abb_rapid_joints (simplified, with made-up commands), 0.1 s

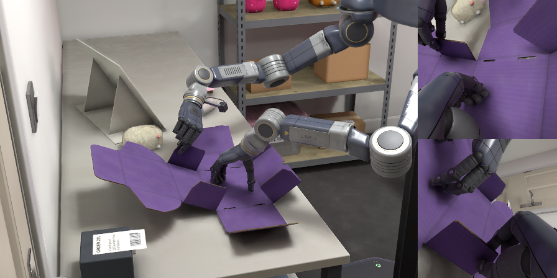R joints 29 61 -59 55 92 -54 -97, 692 -117 86, 58 13 -80, 0 99 16, 0, tips 15 38 124, 17 52 124, 7 45 63, -10 43 56, -22 42 51. L joints 25 63 -81 73 67 -53 -10, 568 7 20, 1 -1 -100, -59 81 -1, 79, tips 15 1 125, 21 -94 125, 5 -91 124, -12 -95 121, -28 -95 107. Torso joints 558. Base. Camera 1058 1324 792, -27 -87 -41, -95 31 -3
T_ROB_R: MoveAbsJ [29.1,61.1,-58.9,54.6,91.6,-54.1,-97.1], v10, fine, tool0;
T_ROB_R: g_MoveTo 0.0;
T_ROB_R: Set_thumb [15.1,38.3,123.8];
T_ROB_R: Set_index [16.7,51.6,124.5];
T_ROB_R: Set_middle [6.6,44.8,62.7];
T_ROB_R: Set_ring [-9.9,43.3,55.8];
T_ROB_R: Set_little [-21.7,41.8,50.6];
T_ROB_L: MoveAbsJ [24.5,62.6,-80.8,73.0,66.8,-52.6,-9.7], v10, fine, tool0;
T_ROB_L: g_MoveTo 78.5;
T_ROB_L: Set_thumb [15.1,0.9,124.6];
T_ROB_L: Set_index [21.0,-94.0,125.4];
T_ROB_L: Set_middle [4.8,-91.2,124.5];
T_ROB_L: Set_ring [-12.3,-95.0,121.3];
T_ROB_L: Set_little [-28.0,-95.4,106.9];
Set_torso [557.7];
Set_base [0.0,0.0,0.0];

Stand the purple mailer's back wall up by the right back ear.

T_ROB_R: MoveAbsJ [35.2,57.7,-62.1,65.5,88.4,-51.6,-92.8], v500, fine, tool0;
T_ROB_R: Set_thumb [19.1,54.3,117.8];
T_ROB_R: Set_index [19.7,37.6,118.5];
T_ROB_R: Set_middle [6.6,44.8,62.6];
T_ROB_R: Set_ring [-10.0,43.5,55.7];
T_ROB_R: Set_little [-21.4,41.8,50.6];
T_ROB_L: MoveAbsJ [24.2,62.7,-80.9,72.3,66.9,-53.0,-9.6], v30, fine, tool0;
T_ROB_L: g_MoveTo 80.3;
T_ROB_L: Set_thumb [15.4,0.2,124.7];
T_ROB_L: Set_index [21.0,-94.2,125.4];
T_ROB_L: Set_middle [2.8,-94.9,125.5];
T_ROB_L: Set_ring [-12.4,-94.8,121.3];
T_ROB_L: Set_little [-28.0,-95.4,107.0];
Set_base [0.0,-0.1,0.0];
